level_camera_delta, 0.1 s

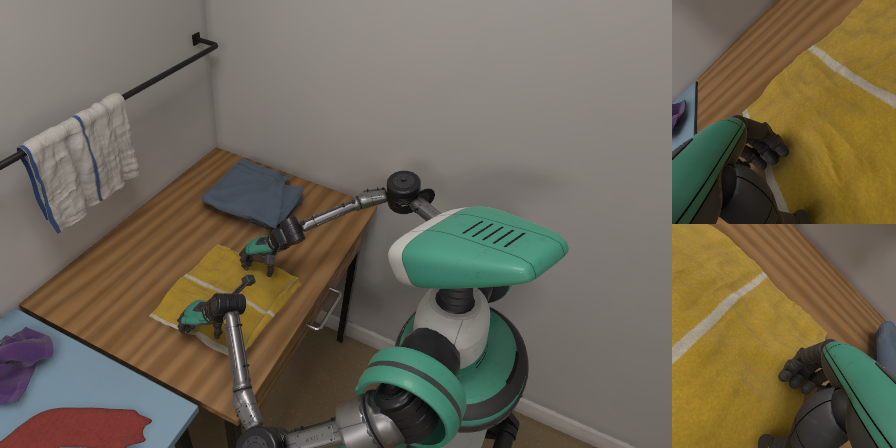R -138 1097 971, 1 100 2, -93 0 36, 58, tips 15 10 124, 21 83 126, 4 83 125, -12 83 122, -28 86 109. L -250 1098 752, 1 100 0, 87 -1 -49, 58, tips 15 -10 124, 21 -84 125, 4 -83 125, -13 -84 121, -28 -86 109. Base. Camera 1952, 6 67 74, 100 -9 0

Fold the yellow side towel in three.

R500505501500500499501t501500500i500500500m501501501r500500500l500500500 L499505500500500499501t500501500i500500501m499499500r500500500l500500500 B500500500
